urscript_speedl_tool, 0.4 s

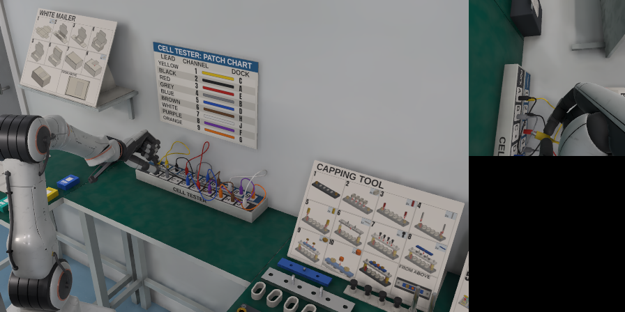R -264 850 1448, 73 65 22, -18 -13 98, 0, tips 24 52 154, 26 79 157, 9 64 89, -14 61 79, -31 59 72. Base. Camera 983, 0 49 87, 100 1 0

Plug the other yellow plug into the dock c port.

speedl(in_tool([-0.004, 0.054, 0.158, 0.34, -0.39, -0.07]), a=5)
rq_move(255)
set_thumb([0.000, 0.000, 0.000])
set_index([0.000, 0.000, 0.000])
set_middle([0.000, 0.000, 0.000])
set_ring([0.000, 0.000, 0.000])
set_little([0.000, 0.000, 0.000])
set_base([0.000, 0.000, 0.000])
